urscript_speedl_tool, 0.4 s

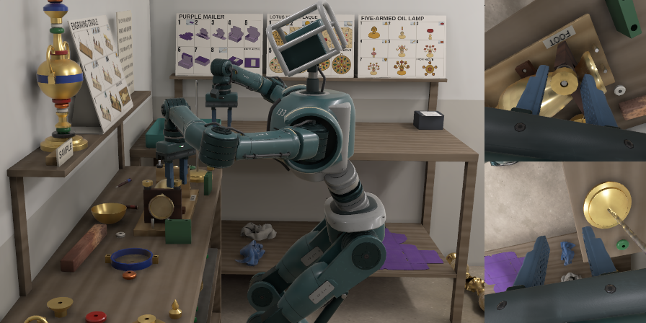R -69 466 2257, 1 100 1, -100 1 3, 40. L -183 525 1769, 0 100 0, -67 0 -74, 39. Base. Camera 1420, 0 25 97, 100 -1 0

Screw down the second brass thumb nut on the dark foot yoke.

speedl(in_tool([0.000, 0.000, 0.000, 0.00, 0.00, 0.00]), a=5) # right
rq_move(162) # right
speedl(in_tool([0.001, 0.000, 0.000, 0.00, 0.00, -2.08]), a=5) # left
rq_move(165) # left
set_base([0.000, 0.000, 0.000])
